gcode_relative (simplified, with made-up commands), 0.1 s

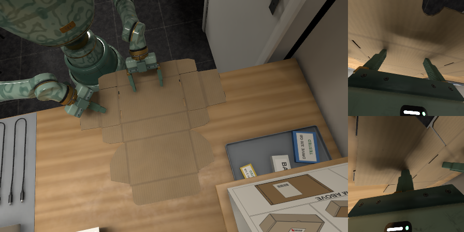R 442 -86 818, 41 41 -82, -34 90 28, 0. L 472 114 818, 53 -26 -81, 45 89 0, 99. Base. Camera 879 -12 1578, -30 16 -94, 61 79 -6

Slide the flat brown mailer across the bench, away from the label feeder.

T1 G91 G1 X0.1 Y-5.4 Z8.7 A2.0 B-0.2 C-0.3 S0.0
T2 G91 G1 X-1.6 Y1.4 Z4.5 A0.0 B0.0 C0.0 S99.0
